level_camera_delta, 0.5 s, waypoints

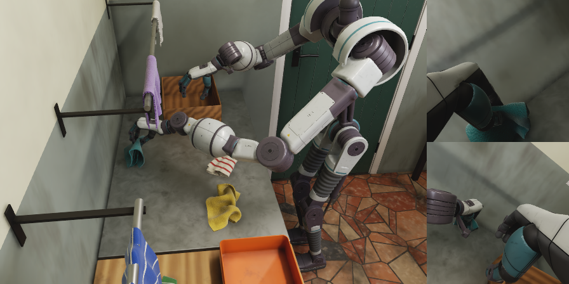R -98 849 1487, -26 97 -3, -96 -26 -9, 64, tips 22 16 153, 30 100 155, 6 100 155. L -355 1003 1352, -55 83 8, 82 56 -13, 5, tips 16 -39 153, 26 -64 155, 6 -65 155. Base. Camera 1913, 0 60 80, 100 1 0

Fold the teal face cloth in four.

R500499500500500500499t500500500i500500500 L536522495501500501495t508472491i503519492m501511495 B500500500
